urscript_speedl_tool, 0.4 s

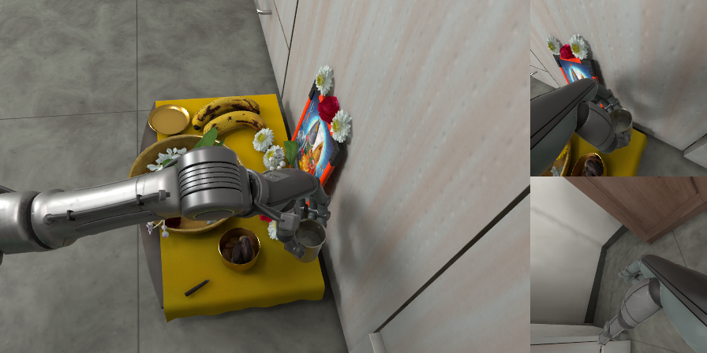R 30 469 -490, 95 12 30, 24 34 -91, 114, tips 18 -13 147, 25 124 148, 5 125 149, -15 125 145, -33 123 122. L 125 618 325, 36 91 -22, -55 1 -84, 44, tips 18 -25 148, 25 -88 149, 5 -87 149, -14 -82 145, -32 -84 130. Camera 803, 7 81 58, 100 -9 0

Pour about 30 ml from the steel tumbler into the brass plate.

speedl(in_tool([0.000, 0.000, 0.000, 0.00, 0.00, 0.00]), a=5) # right
rq_move(0) # right
set_thumb([0.000, 0.000, 0.000]) # right
set_index([0.000, 0.000, 0.000]) # right
set_middle([0.000, 0.000, 0.000]) # right
set_ring([0.000, 0.000, 0.000]) # right
set_little([0.000, 0.000, 0.000]) # right
speedl(in_tool([-0.112, -0.009, -0.132, -0.15, -0.04, 0.65]), a=5) # left
rq_move(189) # left
set_thumb([0.000, 0.000, 0.000]) # left
set_index([0.000, 0.000, 0.000]) # left
set_middle([0.000, 0.000, 0.000]) # left
set_ring([0.000, 0.000, 0.000]) # left
set_little([0.000, 0.000, 0.000]) # left
